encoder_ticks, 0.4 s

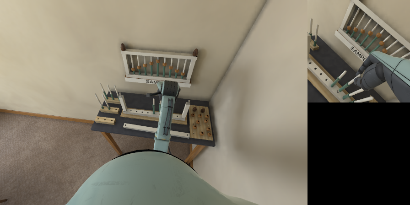R joints 20 18 117 9 -95 -9, 623 -143 1047, 6 0 -100, 99 -12 6, 0, tips 19 46 148, 21 70 150, 8 54 76, -13 52 67. Torso joints 715. Base. Head -9 53. Camera 104 -12 1687, 60 -10 -79, -16 -99 0
2275,2254,3377,2146,964,1943,0,19,46,148,21,70,150,8,54,76,-13,52,67,715,0,0,2048,1944,2646

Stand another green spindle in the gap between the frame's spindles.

2274,2249,3375,2145,972,1942,0,21,55,145,22,63,147,8,54,76,-13,52,67,715,0,0,2048,1945,2647
